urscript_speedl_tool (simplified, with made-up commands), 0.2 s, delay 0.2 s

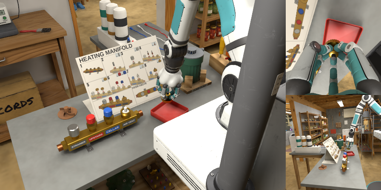R 84 662 911, -8 97 21, 8 22 -97, 18, tips 0 -16 145, 16 -5 146, 10 14 147, -10 15 146, -15 -6 147. Base. Camera 783, -2 59 81, 100 4 0

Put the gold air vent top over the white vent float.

speedl(in_tool([-0.232, 0.034, -0.053, -0.29, -0.01, -0.52]), a=5)
rq_move(250)
set_thumb([0.000, 0.000, 0.000])
set_index([0.000, 0.000, 0.000])
set_middle([0.000, 0.000, 0.000])
set_ring([0.000, 0.000, 0.000])
set_little([0.000, 0.000, 0.000])
set_base([0.000, 0.000, 0.00])
